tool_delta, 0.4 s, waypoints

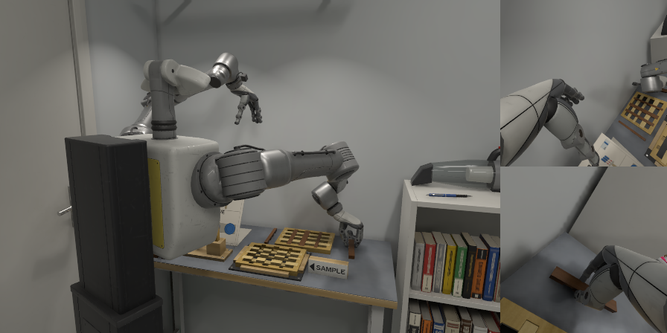R 399 584 1317, 3 100 -1, 95 -3 -32, 7, tips 16 34 134, 18 66 135, 7 47 76, -11 44 67. L -5 101 1413, 0 100 0, -65 0 -76, 104, tips 9 10 133, 25 -112 135, 6 -113 135, -11 -113 131. Base. Camera 602, 0 20 98, 100 1 0

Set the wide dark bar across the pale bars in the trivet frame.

R500500480500500501493t502523491i502478492m500500495r500501496 L500500500500500500500 B500500500
